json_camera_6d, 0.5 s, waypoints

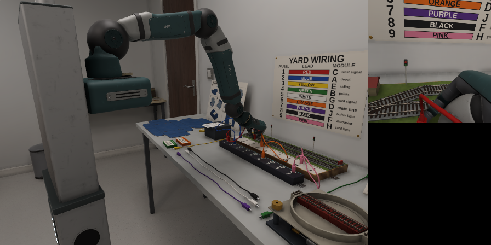R 341 64 1113, 9 65 75, 99 -2 -11, 1, tips 15 36 124, 16 58 125, 7 45 62. Base. Camera 417, -4 -97 -24
{"arm": {"position": [0.341, 0.064, 1.113], "rotation": [0.059, -0.759, 0.649, 0.994, -0.017, -0.109], "gripper": 0.001, "thumb": [0.015, 0.036, 0.124], "index": [0.016, 0.058, 0.125], "middle": [0.007, 0.045, 0.062]}, "base": [0.000, 0.000, 0.000]}

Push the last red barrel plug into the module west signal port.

{"arm": {"position": [0.341, 0.073, 1.118], "rotation": [-0.033, -0.728, 0.685, 0.993, -0.099, -0.057], "gripper": 0.000, "thumb": [0.016, 0.044, 0.122], "index": [0.017, 0.051, 0.123], "middle": [0.007, 0.045, 0.063]}, "base": [0.000, 0.000, 0.000]}
